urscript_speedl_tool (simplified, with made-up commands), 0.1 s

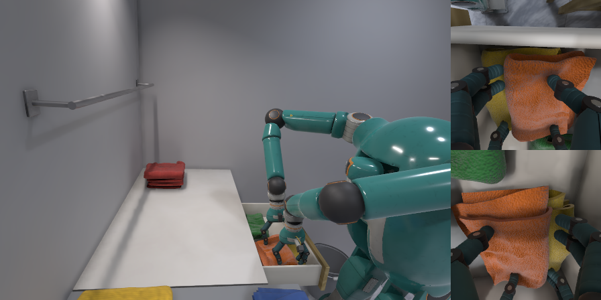R 259 640 873, 12 98 -13, 99 -11 9, 80, tips 0 -51 145, 12 45 146, -12 46 147. L 278 637 756, 8 99 7, -99 8 -7, 56, tips 0 37 146, 12 -36 147, -12 -36 147. Base. Camera 1356, 2 29 96, 100 -6 0

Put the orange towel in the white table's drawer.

right: speedl(in_tool([0.003, -0.012, -0.004, -0.07, 0.03, 0.01]), a=5)
right: rq_move(96)
right: set_thumb([0.000, 0.000, 0.000])
right: set_index([0.000, 0.000, 0.000])
right: set_middle([0.000, 0.000, 0.000])
left: speedl(in_tool([0.000, 0.000, 0.000, 0.00, 0.00, 0.00]), a=5)
left: rq_move(142)
left: set_thumb([0.000, 0.000, 0.000])
left: set_index([0.000, 0.000, 0.000])
left: set_middle([0.000, 0.000, 0.000])
set_base([0.000, 0.000, 0.00])
